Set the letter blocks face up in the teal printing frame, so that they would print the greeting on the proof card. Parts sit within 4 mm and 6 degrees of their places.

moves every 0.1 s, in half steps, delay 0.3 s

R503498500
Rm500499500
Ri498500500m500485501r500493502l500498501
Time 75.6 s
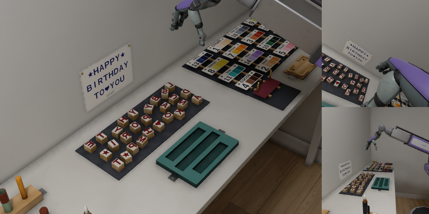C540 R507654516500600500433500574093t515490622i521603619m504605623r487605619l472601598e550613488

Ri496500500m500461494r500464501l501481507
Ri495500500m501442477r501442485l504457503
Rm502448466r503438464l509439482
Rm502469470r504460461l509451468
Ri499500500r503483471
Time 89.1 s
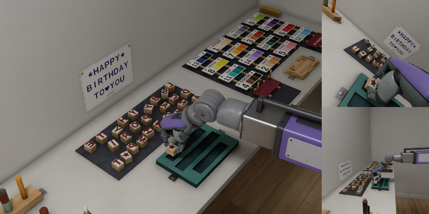C540 R496721471499600500423500564008t515525622i516565623m507532570r492529564l483531557e541670443

R500510503
R499522504
R499524504
R502514501
hold
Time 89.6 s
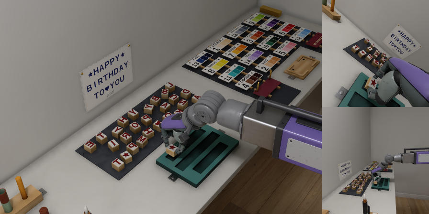C540 R496723471500600500423500564008t515525622i516565623m507532570r492529564l483531557e541672443

hold
R502498501
hold
hold
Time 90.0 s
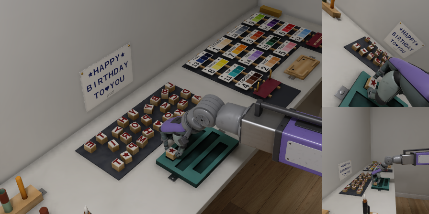C540 R496725472499600500423500564008t515525622i516565623m507532570r492529564l483531557e541673443

R503502500
R503506500
R502510501
R500510500
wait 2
R503498500
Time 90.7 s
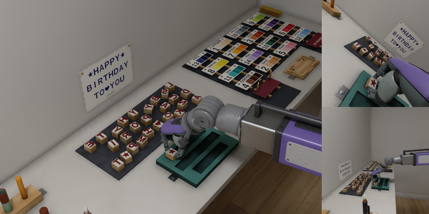C540 R496727472500600500423500564008t515525622i516565623m507532570r492529564l483531557e541675443

hold
Rt502512497i501490498m500500499l501500500
R502500501t501506499i500495499r500500499
R501504498t499500500i500499500m500500501r500500501l500500501
R501506498t499499500i501500500m500500501r500500501l500500501
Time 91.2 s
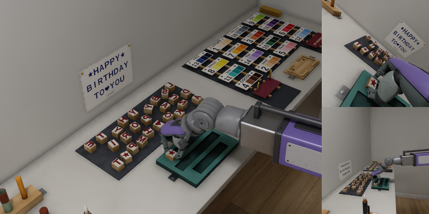C540 R495727472499600500423500564008t515525622i516565623m507532570r492529564l483531557e541675443

Rt500499500i501501500r499500500
Ri500501500r500500499
Rt500499500
Rt500496500i499504500
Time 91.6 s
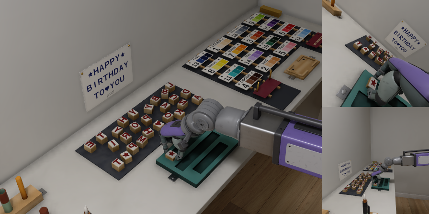C540 R495728471499600500423500564011t515524622i516567623m507532571r492529565l483531557e541676443

hold
R502496501i500504500m500500503r500500502l500500502
R502492501t501500500i500503500m500502506r499499505l500500505
R502482501t500502500m500502510r499501509l500501509
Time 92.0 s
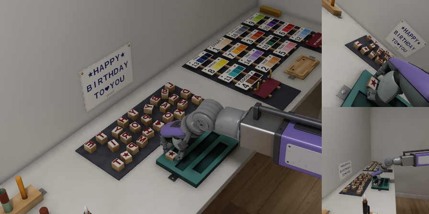C540 R495729471499600500423500564015t515521622i515570623m507533571r493528564l483531557e541676443

R503470500m500501505r499501506l500500505
R495462511500502500500m500500507r500501504l500500506
R483462530m500501506r500501503l500501506
R467474555m499502507r500501503
